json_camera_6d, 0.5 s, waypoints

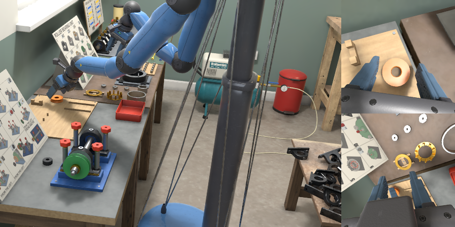R -264 -289 2087, -43 75 51, 79 58 -19, 44. L -512 -95 2023, -60 50 62, 56 -29 77, 70. Base. Camera 832, 9 -91 -41
{"right": {"position": [-0.264, -0.289, 2.087], "rotation": [0.434, -0.324, 0.840, 0.794, 0.578, -0.187], "gripper": 0.044}, "left": {"position": [-0.512, -0.095, 2.023], "rotation": [-0.573, -0.812, 0.109, 0.563, -0.293, 0.773], "gripper": 0.070}, "base": [0.000, 0.000, 0.000]}

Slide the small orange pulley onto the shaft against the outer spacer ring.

{"right": {"position": [-0.264, -0.289, 2.087], "rotation": [0.434, -0.324, 0.840, 0.794, 0.578, -0.187], "gripper": 0.044}, "left": {"position": [-0.513, -0.076, 2.031], "rotation": [-0.572, -0.813, 0.110, 0.563, -0.292, 0.773], "gripper": 0.070}, "base": [0.000, 0.000, 0.000]}
